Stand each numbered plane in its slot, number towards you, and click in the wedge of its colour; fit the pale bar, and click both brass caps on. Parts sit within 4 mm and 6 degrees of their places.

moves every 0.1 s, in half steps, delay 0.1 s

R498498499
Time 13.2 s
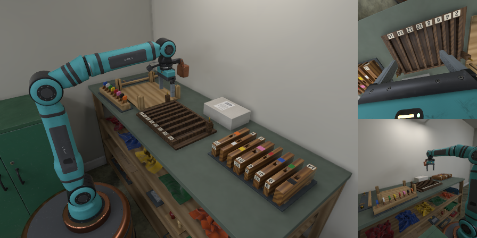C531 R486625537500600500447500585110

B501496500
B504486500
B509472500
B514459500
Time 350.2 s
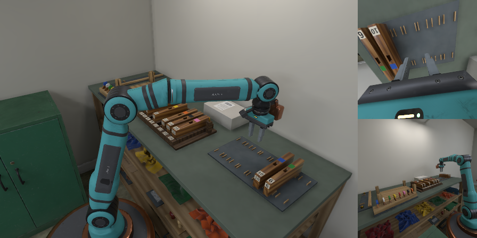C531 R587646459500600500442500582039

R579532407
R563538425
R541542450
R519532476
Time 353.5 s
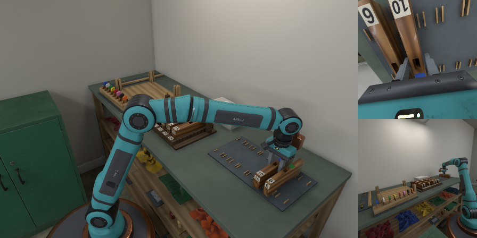C531 R604670439500600500442500582029

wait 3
R499480502
R499458502
R497428501
R492406503
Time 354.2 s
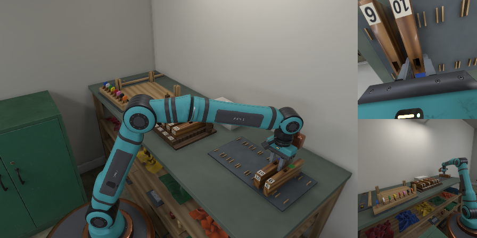C531 R604668440500600500442500581029

R480410517
R465424537
R440442564
R420448581
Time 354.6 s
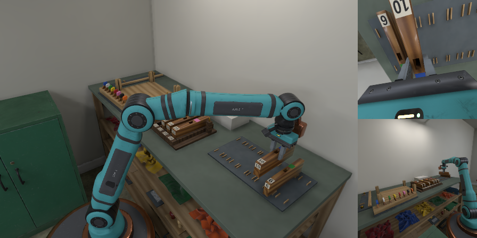C531 R602654442500600500442500581029

R408454593
R404458598
R404462598
R403464600
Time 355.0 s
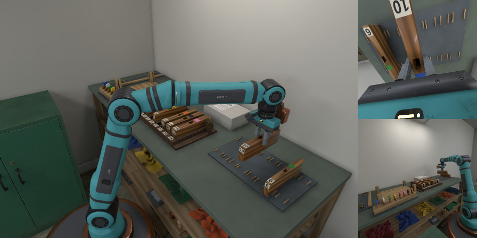C531 R587647457500600500442500581029

R403466600
R403466600
R403468600
R403468600
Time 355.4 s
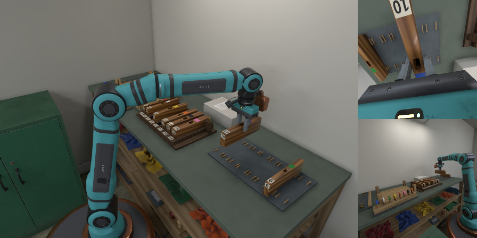C531 R571641475500600500442500581029

R402468602
R402468602
R402468602
R403470600
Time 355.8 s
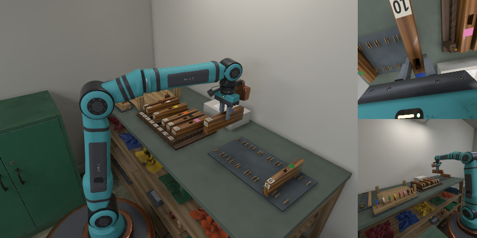C531 R554636492500600500442500581029

R403470600
R403472600
R402474602
R402478602
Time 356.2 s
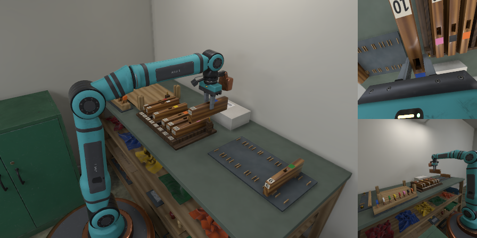C531 R537632510500600500442500581029

R402482602
R402488602
R400498601
R402510602
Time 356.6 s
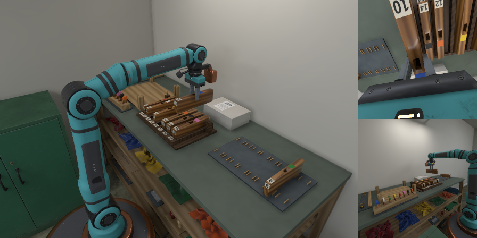C531 R520629528500600500442500581029

R406526597
R412544593
R426572577
R442590560
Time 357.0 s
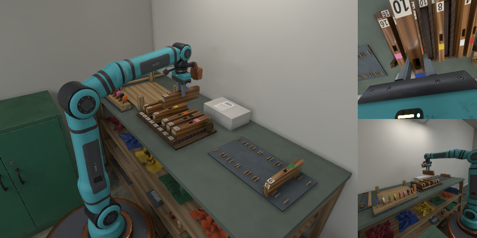C531 R503633545500600500442500581029

R465586535
R482566516
R494538504
hold
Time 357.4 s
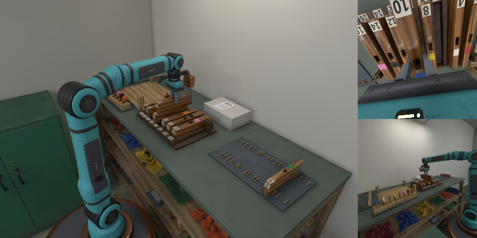C531 R495648554500600500442500581029

R501500498501500498500
hold
hold
R499496497
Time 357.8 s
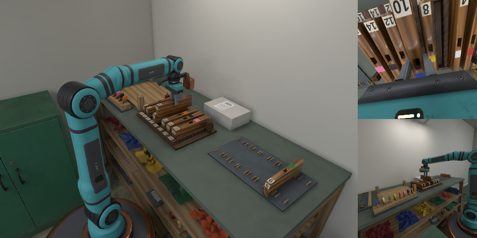C531 R495650554500600500442500581029

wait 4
R502496496
R502496494
hold
hold
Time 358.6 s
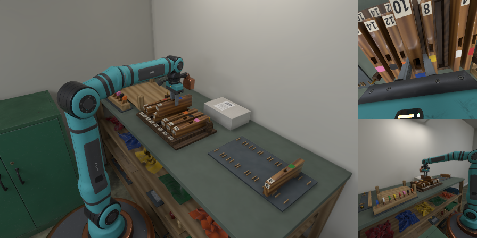C531 R496650553500600500442500581029

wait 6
R499508497
R499522497
R501542498
R500554500501502503500
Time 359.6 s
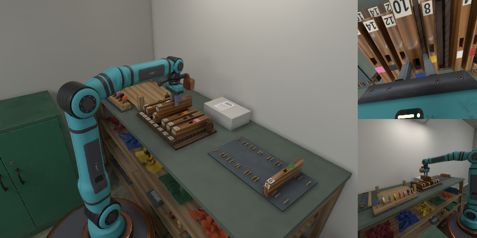C531 R496652553500600500442500581029

R500558500
R498552499
R499544497
R499536497
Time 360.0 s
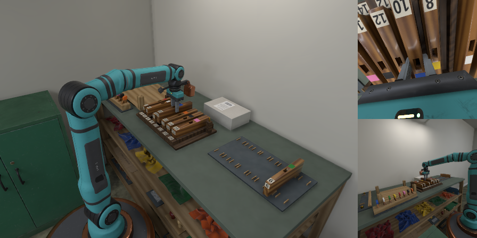C531 R496663554499600500443499582029

R499526497
R499516497
hold
R499500497
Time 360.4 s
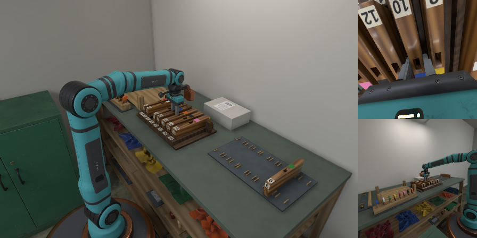C531 R496669553499600500443499582029

hold
hold
R499500497500500500510
R499498497500500500505
hold
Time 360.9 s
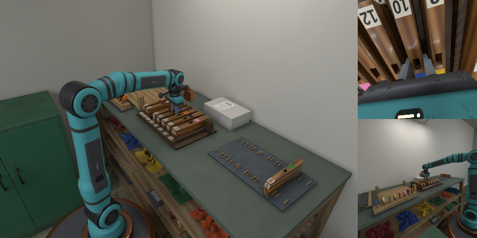C531 R496669553500600501443499582032

hold
R498488499
R498472499
R499448497
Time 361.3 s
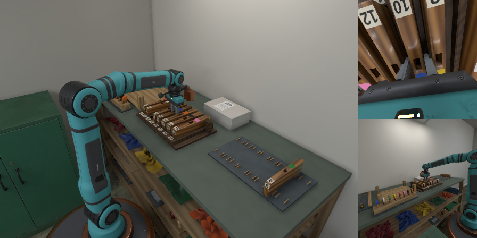C531 R496669553500600500443499582034

R500424496
R514414482
R534422460
R561442433
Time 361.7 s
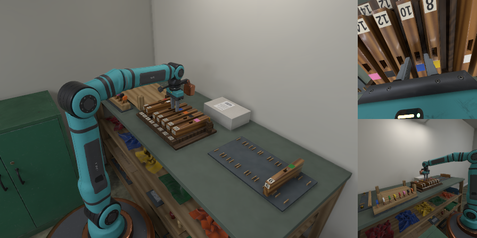C531 R496658553500600501442499582034

R579460412
R588474401
R591480398
R591486398
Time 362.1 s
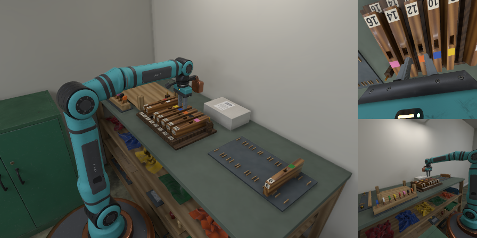C531 R509650540499600501443499582034

R594490397
R594494397
R594496397
R592498396
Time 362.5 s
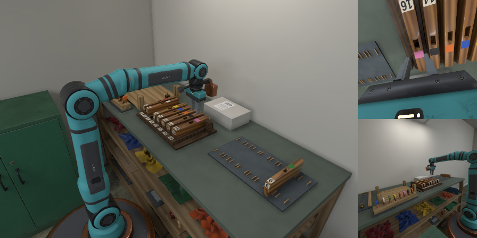C531 R525648522499600501443498582034

R592500396
R592500396
R594500397
R594500397
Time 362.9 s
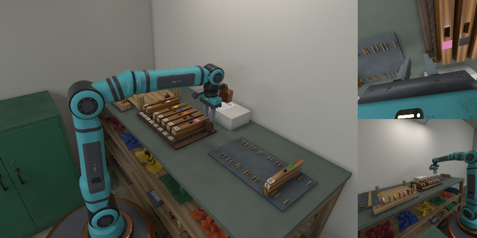C531 R542648504499600501443498582034

R594500397
R594500397
R591500398
R591500398
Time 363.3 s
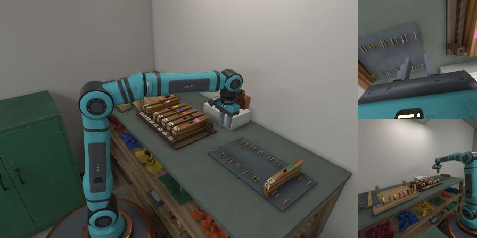C531 R559648486499600501443499582034

R591500398
R593500398
R593500398
R592500400
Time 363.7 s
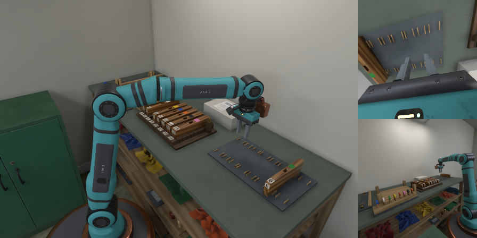C531 R575648468499600501443499582034

R591500399
R591504399
R591508399
R590514401
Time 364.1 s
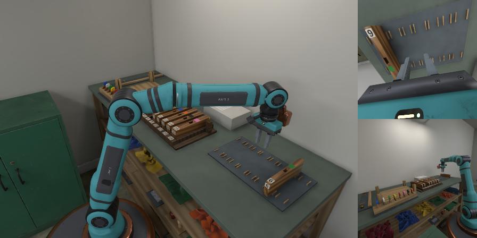C531 R592648450499600501443499582034

R586522404
R570530421
R547536446
R523528473
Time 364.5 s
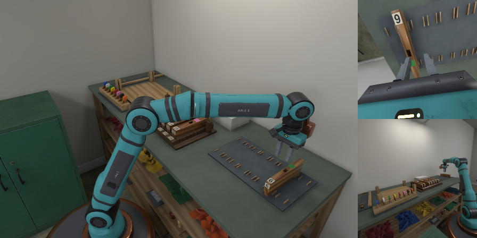C531 R608653433499600501443499582034

R507514490
hold
hold
R498498499498500499500
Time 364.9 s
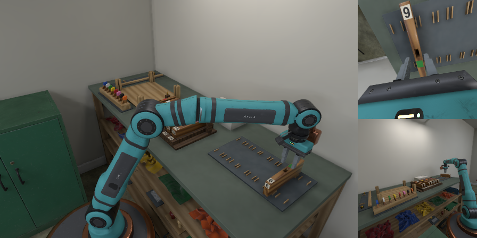C531 R611657429499600501443499582034

hold
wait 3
R497496503
R494496504
hold
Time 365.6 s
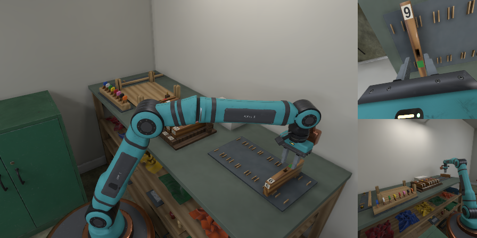C531 R611657429500600500443500582034

hold
R497496501
hold
hold
R497496501
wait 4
R497518501501500498500
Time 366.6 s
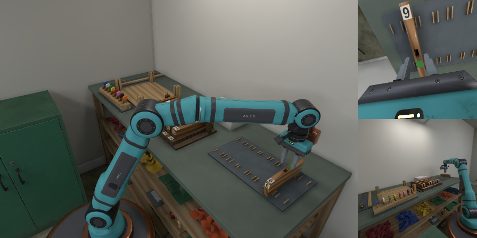C531 R611657430500600500443500582034

R498538499
R498556499
R498556499
R496548500
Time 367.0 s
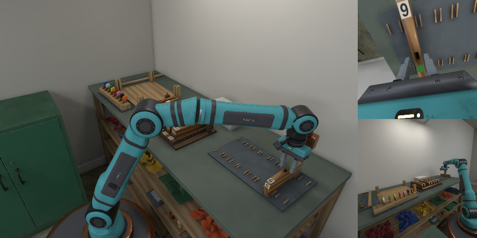C531 R611664430500600500443500582034

R496536500
R496520500
hold
hold
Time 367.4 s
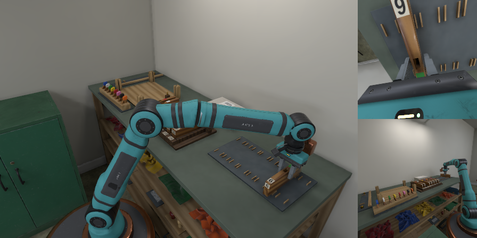C531 R611670430500600500443500582034

R497496501500500500466
hold
hold
hold
hold
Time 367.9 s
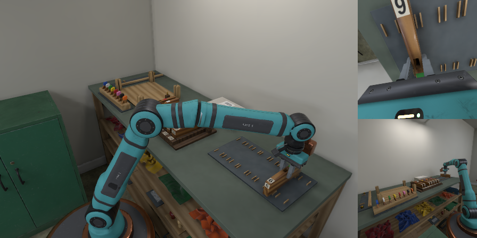C531 R611670430500600500442500582024

hold
R497480501
R497460501
R497436501
R494422504
R477426523
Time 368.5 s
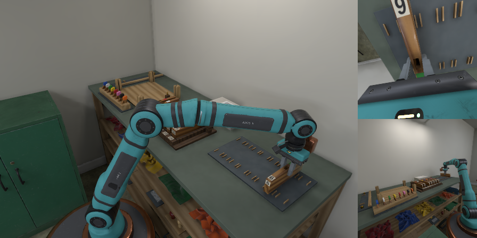C531 R611665430500600500443500582024

R456436547
R433448571
R419456587
R411464597
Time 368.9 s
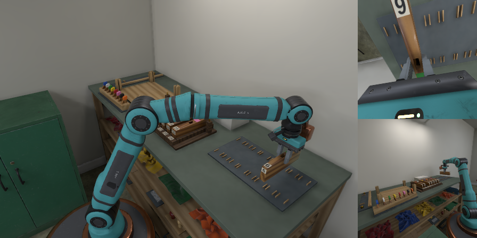C531 R605654436500600500443500582024

R409468601
R408470600
R408470600
R408472600
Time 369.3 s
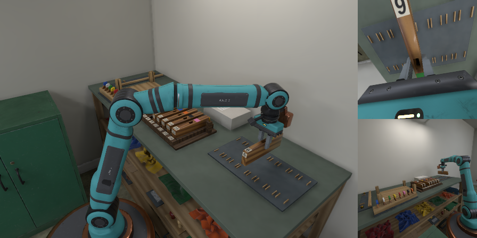C531 R590649453500600500443500582024

R408472600
R408474600
R408472600
R407474602
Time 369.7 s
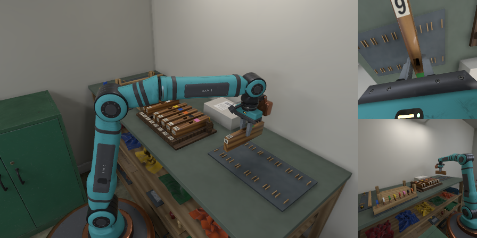C531 R574645471500600500443500582024

R407472602
R409472602
R409474601
R409474601
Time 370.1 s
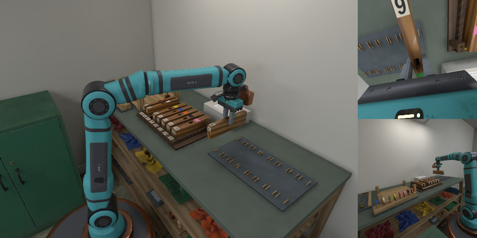C531 R557641489500600500443500582024

R408474600
R408472600
R408472600
R409472601
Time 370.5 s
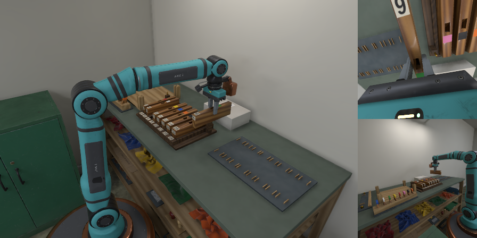C531 R541637506500600500442500582024

R409474601
R409476601
R409476601
R409476602
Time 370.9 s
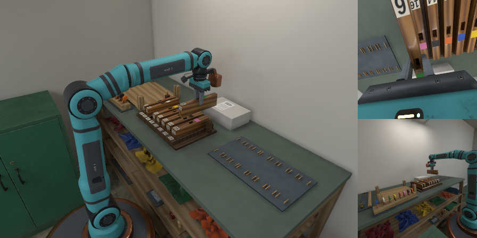C531 R526633524500600500442500582024

R409480602
R409486602
R408492600
R408498600
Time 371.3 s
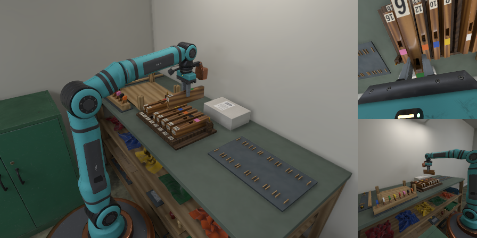C531 R510630542501600500443501582024

R408508600
R412524599
R417544593
R430568579
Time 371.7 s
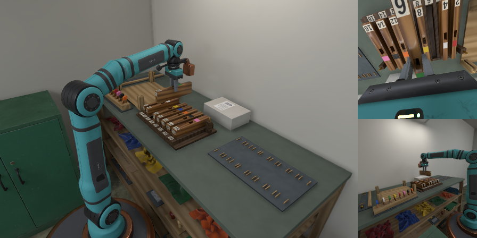C531 R493632559501600500443501582024

R446584560
R467580536
R484562517
R496534505
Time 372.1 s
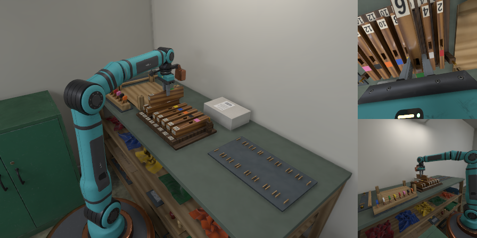C531 R483645571500600500442500582024

hold
hold
R499496497
hold
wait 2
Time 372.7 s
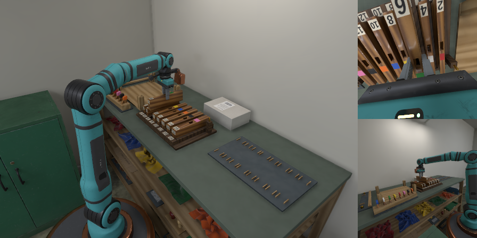C531 R482650572500600500443500582024

hold
R502496494
hold
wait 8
R499508497500498500500
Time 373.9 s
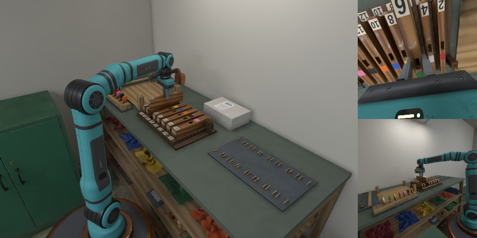C531 R483650572500600500443500582024

R501522498
R501542498
R501556498
R502558496
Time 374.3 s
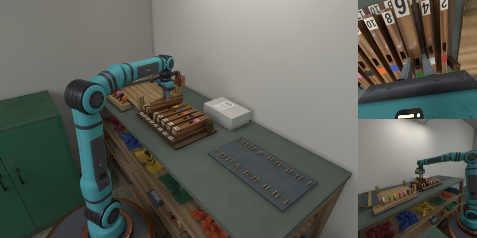C531 R483656572500600500442500581024

R502552496
R499544497
R499538497
R499528497
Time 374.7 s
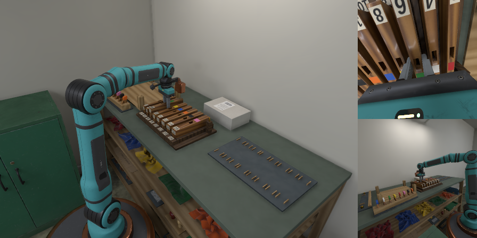C531 R483665572500600500442500581024

R499516497
R499506497
R499500497
hold
